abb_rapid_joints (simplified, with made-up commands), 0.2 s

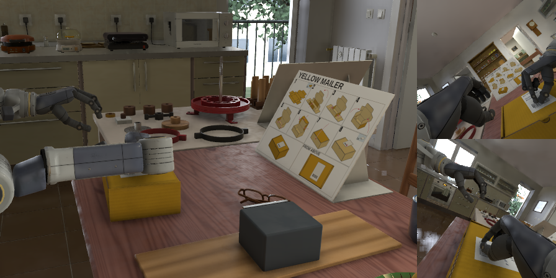R joints -22 25 14 63 68 -84 -78, 441 96 844, -17 59 -79, 12 81 58, 0, tips 16 40 123, 17 52 126, 6 44 74, -10 40 66, -21 39 60. L joints -46 -53 12 127 -92 -38 109, 368 204 932, 74 2 -67, -67 -2 -74, 27, tips 15 -26 125, 21 -68 125, 4 -68 126, -13 -68 122, -28 -70 109. Torso joints 592. Base. Camera 344 -913 1219, 27 92 -30, 96 -28 1
T_ROB_R: MoveAbsJ [-21.6,24.8,13.5,63.3,68.1,-83.8,-78.0], v10, fine, tool0;
T_ROB_R: g_MoveTo 0.0;
T_ROB_R: Set_thumb [15.9,40.3,122.9];
T_ROB_R: Set_index [17.1,52.2,125.7];
T_ROB_R: Set_middle [6.2,43.6,74.1];
T_ROB_R: Set_ring [-9.6,40.3,66.3];
T_ROB_R: Set_little [-21.2,38.9,59.5];
T_ROB_L: MoveAbsJ [-46.0,-53.3,11.9,126.9,-92.0,-38.5,109.1], v10, fine, tool0;
T_ROB_L: g_MoveTo 26.8;
T_ROB_L: Set_thumb [15.1,-26.1,124.7];
T_ROB_L: Set_index [21.0,-68.1,125.1];
T_ROB_L: Set_middle [3.7,-67.7,125.5];
T_ROB_L: Set_ring [-12.8,-68.0,122.1];
T_ROB_L: Set_little [-27.7,-70.5,109.0];
Set_torso [591.9];
Set_base [0.0,0.0,0.0];

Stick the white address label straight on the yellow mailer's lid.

T_ROB_R: MoveAbsJ [-21.4,25.0,13.5,61.1,68.1,-83.2,-79.9], v50, fine, tool0;
T_ROB_R: Set_thumb [15.0,38.8,123.9];
T_ROB_R: Set_index [17.1,51.3,125.2];
T_ROB_R: Set_middle [6.2,43.6,74.2];
T_ROB_R: Set_ring [-9.7,39.7,66.4];
T_ROB_R: Set_little [-20.6,38.9,59.8];
T_ROB_L: MoveAbsJ [-46.1,-53.2,12.1,126.8,-91.7,-38.3,109.0], v10, fine, tool0;
T_ROB_L: g_MoveTo 27.0;
T_ROB_L: Set_thumb [15.3,-26.1,124.7];
T_ROB_L: Set_middle [3.7,-67.6,125.6];
T_ROB_L: Set_ring [-12.8,-68.5,121.8];
T_ROB_L: Set_little [-27.7,-69.9,108.8];
Set_base [-0.1,0.0,0.0];
